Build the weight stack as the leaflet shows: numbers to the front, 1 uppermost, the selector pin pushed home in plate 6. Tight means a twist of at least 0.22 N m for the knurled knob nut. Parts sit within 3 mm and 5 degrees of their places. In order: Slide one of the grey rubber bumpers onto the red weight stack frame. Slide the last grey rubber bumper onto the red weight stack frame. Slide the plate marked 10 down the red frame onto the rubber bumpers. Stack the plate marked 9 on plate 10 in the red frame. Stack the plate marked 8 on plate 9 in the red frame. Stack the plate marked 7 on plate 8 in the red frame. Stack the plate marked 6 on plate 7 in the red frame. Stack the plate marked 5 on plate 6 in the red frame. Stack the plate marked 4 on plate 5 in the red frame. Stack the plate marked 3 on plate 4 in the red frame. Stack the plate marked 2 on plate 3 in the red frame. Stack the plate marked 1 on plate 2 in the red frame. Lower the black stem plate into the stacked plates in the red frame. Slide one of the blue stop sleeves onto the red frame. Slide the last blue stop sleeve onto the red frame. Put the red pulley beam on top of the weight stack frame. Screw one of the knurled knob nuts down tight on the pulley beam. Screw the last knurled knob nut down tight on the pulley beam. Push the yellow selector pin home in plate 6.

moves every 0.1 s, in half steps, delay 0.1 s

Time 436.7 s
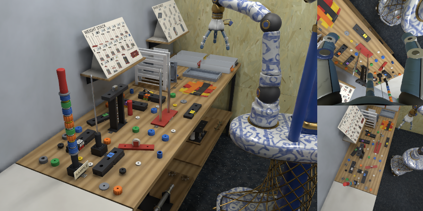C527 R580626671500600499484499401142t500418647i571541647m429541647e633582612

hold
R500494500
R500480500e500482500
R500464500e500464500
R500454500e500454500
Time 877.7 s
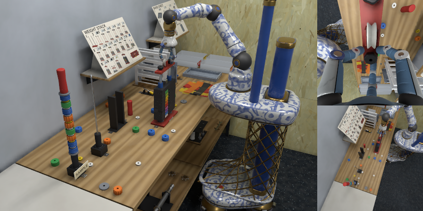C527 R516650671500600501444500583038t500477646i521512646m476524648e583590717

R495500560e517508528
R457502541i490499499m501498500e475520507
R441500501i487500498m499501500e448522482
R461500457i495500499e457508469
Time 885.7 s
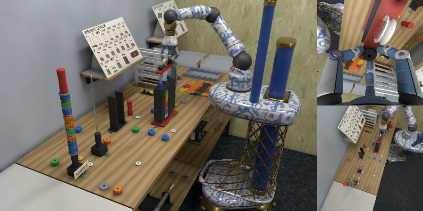C527 R517650675500600500416500554034t500475646i522513646m478513646e582594723

hold
Rt500501500i498499500m502499500
Rt500507500i493496500m506496500
Rt500510500i490494500m510495500
Rt500504500i499500499m505497500
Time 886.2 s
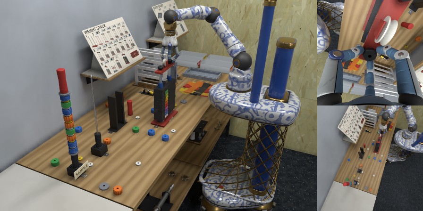C527 R517650675500600500415500552031t500476646i520512647m480512646e582594723

R500500500t500507496i489493493m510494494
Rt500515491i478487485m520488486
Rt500516491i478487487m520488487
Rt500515493i481489489m518490489
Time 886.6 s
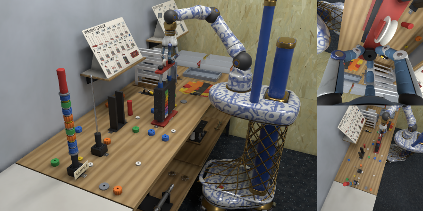C527 R517650675500600500415500552027t500478646i518511646m482510646e582594723

hold
hold
Ri481488490
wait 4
R502498500500502500500
R502498500500508500500
R500498500500520500500
R500498500500534500500
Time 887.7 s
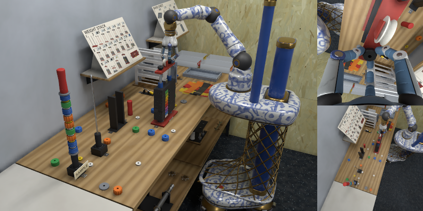C527 R517650675500600500415500553027t500478646i518511646m482511646e582594723

R500498498500552500500e511484487
R500498498500566502500t500517492i477489487m518485488
R500498498500570502500t500519490i473489484m519482486
R500498498500566500500t500521489i470490482m520479484e512480479
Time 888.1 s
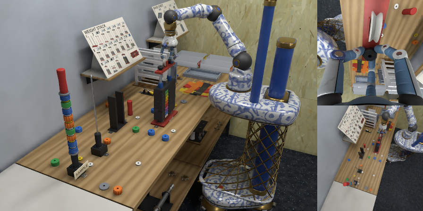C527 R517650675501600500435500576027t500478646i520507646m485514645e584590720

R498496498500552500500i469491482m518477485
R498496498500538502500i468492482m516476485
R496496498500522502500m515475485
Ri467493481m515474485
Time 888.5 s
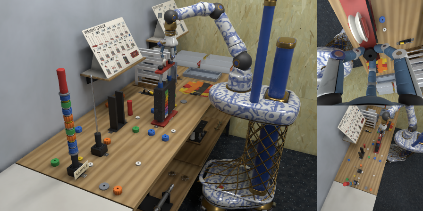C527 R517650675500600500473500596026t500479645i521506646m487515645e587587716

hold
Rt501521489i467495481m514473484
Rt501516492i474492486m514480488
Rt500505498i491498497m505493497
Rt500499500i501500500m499500500
Rt500499500i501501500m499500500
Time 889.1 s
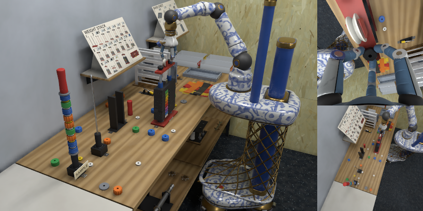C527 R517650675500600500475500597027t500478646i522506646m487515645e587586716

R498498498t500499500i501501500m499500500
Rt500498500i502502500m499500500
Rt500495500i505504500m494501500
Rt500494500i504506500m492500500
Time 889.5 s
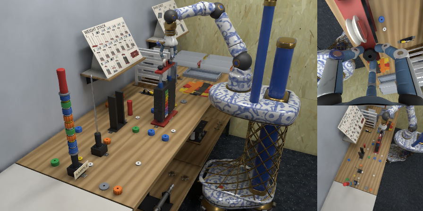C527 R517650674500600500476500597033t500475646i524507646m484518646e587586716

Rt500496500i502506500m490498500
Rm494498501
Rt500500501m497498501
Ri500501501
